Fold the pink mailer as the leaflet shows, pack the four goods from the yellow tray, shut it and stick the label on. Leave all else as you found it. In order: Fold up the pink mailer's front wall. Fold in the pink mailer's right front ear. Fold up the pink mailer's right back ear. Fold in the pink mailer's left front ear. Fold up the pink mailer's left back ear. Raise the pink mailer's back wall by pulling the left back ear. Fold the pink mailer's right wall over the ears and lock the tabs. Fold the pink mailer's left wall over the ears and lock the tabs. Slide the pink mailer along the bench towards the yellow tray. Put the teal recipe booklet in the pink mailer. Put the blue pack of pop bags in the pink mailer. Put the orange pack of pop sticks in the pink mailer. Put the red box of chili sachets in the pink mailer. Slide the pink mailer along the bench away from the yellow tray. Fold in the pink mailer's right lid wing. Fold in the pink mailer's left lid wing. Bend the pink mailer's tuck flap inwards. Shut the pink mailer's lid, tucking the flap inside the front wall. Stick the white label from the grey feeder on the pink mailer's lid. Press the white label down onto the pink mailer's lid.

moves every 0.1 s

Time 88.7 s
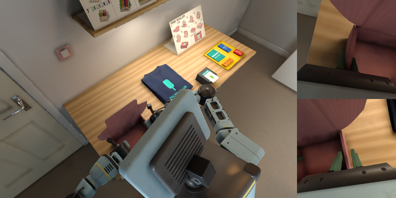C558 R502749360474592531576500565028e585699378 L449768323470589536576499565009e423704241

R543483536495500495500
R544492542496499496500 L500500498
R541496546496499497500 L500500488
R537497549496500497540 L500501475
R530497553497500496540e530494495 L499501469
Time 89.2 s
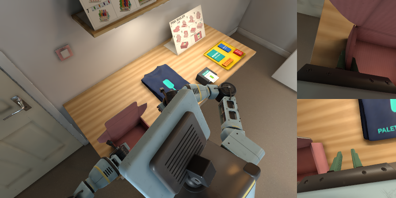C558 R524743382480595522576500566034e611695378 L449767317470588536576499566009e422704236

R524498556497500496540e516494497 L499501469
R521499558497500497540e509497498 L499501470
R521500558496500497540e504499499 L500501470500499500500
R521498558497500497532e496498501 L500500470
R521500557497500496500e491497502 L500500471
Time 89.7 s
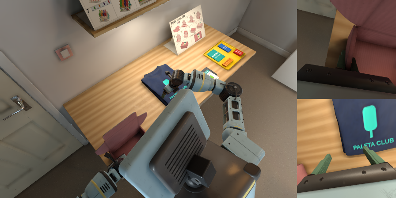C558 R535742410485598516575501566099e615693377 L449768302470588536575499566009e419704222

R520499558497500496500 L499500482
R519499554497499497500
R512500533
R504501511
hold
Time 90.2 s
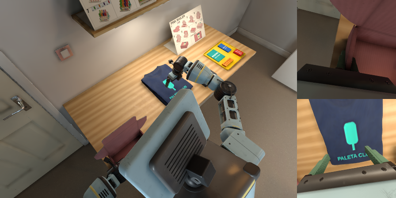C558 R544742435489599511575501566110e608693379 L448768296470588536575499566009e418704218

hold
hold
hold
R501500500
hold
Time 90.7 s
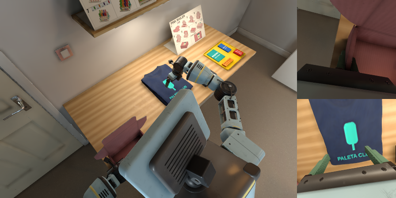C558 R544742434490599512575500566110e608693378 L448768296470588536575499566009e418704218

hold
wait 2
B500498500
B500495500
B500493500
R501501501 B500491500
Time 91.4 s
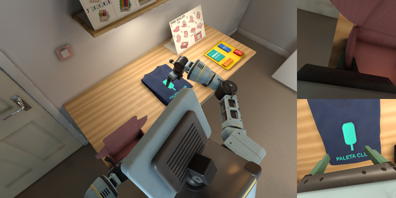C558 R546742436490599512575500566110e610693380 L450768298470588536575499566009e420704219

B500489500
B500487500
B500484500
B500482500
B500480500
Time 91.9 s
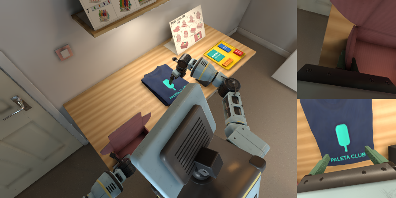C558 R551742441490599512575500566110e616693385 L455768302470588536575499566009e425704224

B500479500
B500477501
B500475501
B500473500
B500471500
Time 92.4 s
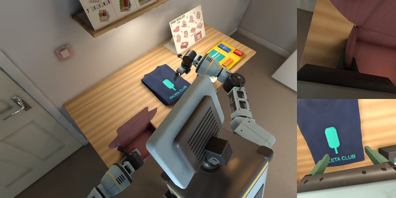C558 R562742450490599512575500566110e625693393 L466768312470588536575499566009e435704232

B500469500
B500468500
B500467500
B500466501
B500464501
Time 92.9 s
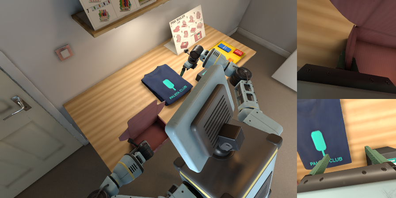C558 R575742462490599512575500567110e638693405 L480768323470588536575499566009e448704243

B500463500
B500462500
B500461500
B500461501
B500461501
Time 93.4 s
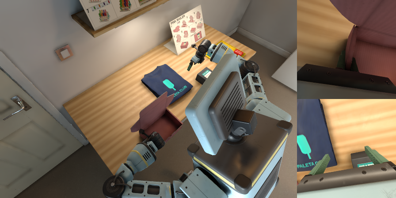C558 R591742476490599512574500567110e654693419 L495768337469588535575499566009e464704257

B500460500
B500459500
B500459500
B500460501
B500460501
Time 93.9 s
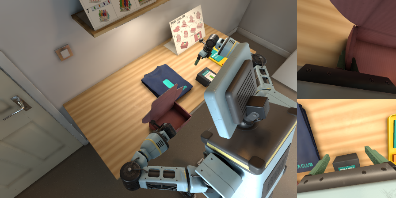C558 R607742490490599512574500567110e670693433 L512768351469588535575499567009e480704271

B500459500
B500460500
B500461500
B500461501
B500461501
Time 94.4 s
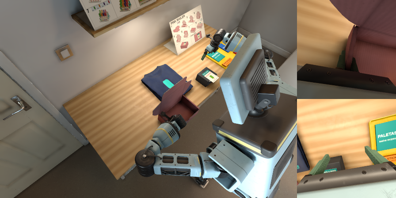C558 R621742503490599512574500567110e686693447 L526768364469588535575499567009e497704285

B500462500
B500464500
B500465500
B500466500
B500467500
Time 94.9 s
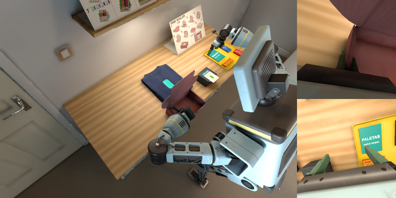C558 R637742517490599512574500567110e700693461 L542768378469588535575499567009e511704298

B500469501
B500471501
B500472500
B500474500
B500475500
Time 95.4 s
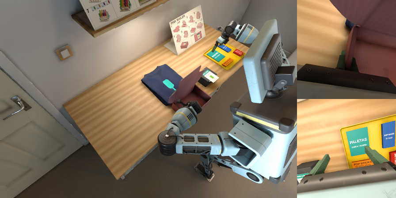C558 R648742527489599512574500567110e712693471 L554768388469588535574499567009e523704308

B500477500
B500479500
B500481500
B500483500
B500485500
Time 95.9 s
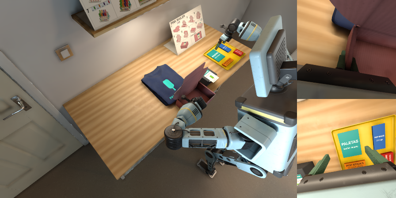C558 R656742534489599512574500567110e720693478 L561768395469588535574499567009e532704316

B500488501
B500490501
B500492500
B500494500
B500497500
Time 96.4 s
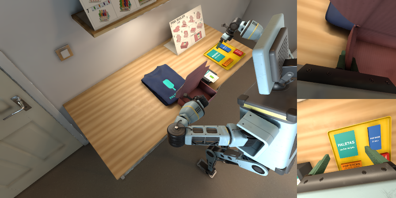C558 R659742537489599511574500567110e724693482 L565768398469588535574499567009e536704319

hold
hold
R500512498 L496500504
R501525496499500499500 L494500507
R502530495 L495500506
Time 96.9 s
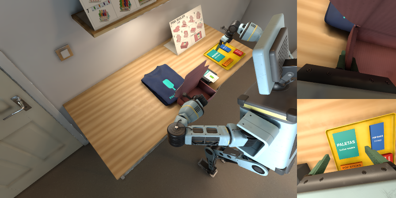C558 R660749536490599511574500567110e725695482 L564768400470588535575499567009e536704320

R501527495 L497500503500500500519
R501516497
R500505499
hold
L501498499
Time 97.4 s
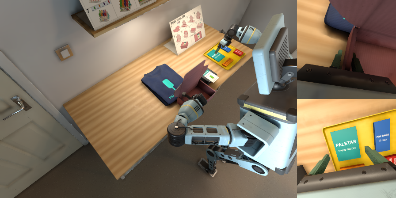C558 R660754535490599511574500567110e726698482 L563767400470589535575499567028e536704320

L504486495
L507471492
R500500500 L508459491496500497500e498475499
L506453490491500493500
L499459478489500489500
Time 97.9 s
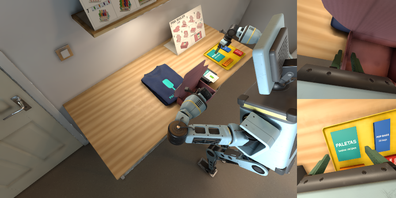C558 R660754535490599511574500567110e725698482 L566749395476593528575499566028e535694318

L493471464488500486500
L487483454489500485500
L484492450490501485500
L483496448490501485500
L485496451490500486500
